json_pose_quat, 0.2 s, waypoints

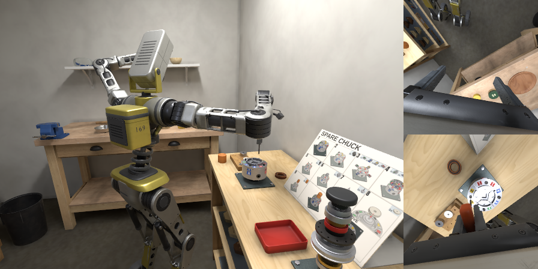R 359 -415 188, -1 2 -100, -97 -24 0, 15. L 331 316 410, 0 0 -100, 0 100 0, 110. Base. Camera -552 -799 509, 74 60 -28, 62 -78 -3
{"right": {"position": [0.359, -0.415, 0.188], "rotation": [0.006, -0.786, 0.618, 0.011], "gripper": 0.015}, "left": {"position": [0.331, 0.316, 0.410], "rotation": [0.000, -0.001, 1.000, 0.000], "gripper": 0.110}, "base": [0.000, 0.000, 0.000]}

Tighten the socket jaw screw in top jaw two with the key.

{"right": {"position": [0.358, -0.415, 0.190], "rotation": [0.003, -0.914, 0.406, 0.012], "gripper": 0.000}}
